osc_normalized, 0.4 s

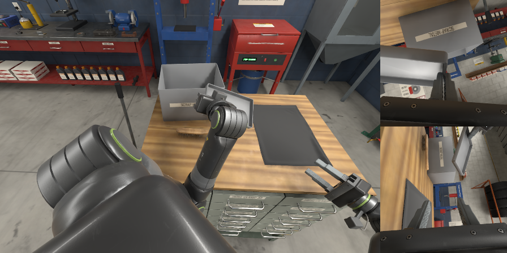R 609 -11 1116, 12 99 0, 0 0 100, 52. L 462 365 1272, 50 79 -36, -70 61 37, 3. Camera 111 59 1619, 46 51 -73, 74 -67 0

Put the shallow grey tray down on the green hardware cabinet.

[0.000, -0.002, 0.000, 0.000, 0.000, 0.000, 0.06, -0.035, -0.213, -0.494, -0.431, -0.003, -0.115, 1.00]
